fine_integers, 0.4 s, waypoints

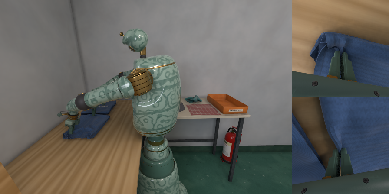R 562 -232 841, 25 2 -97, -5 100 0, 5. L 612 33 825, 28 2 -96, 6 -100 0, 4. Base. Camera -29 863 1357, 10 -95 -31, -100 -9 -4
56232,-23241,84115,-757,28924,130,487,61168,3326,82474,-30991,-868,-4362,373,0,0,0

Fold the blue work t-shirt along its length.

56236,-23303,84111,-722,28922,63,0,61136,3834,82413,-30924,-838,-4391,596,-1,2,1
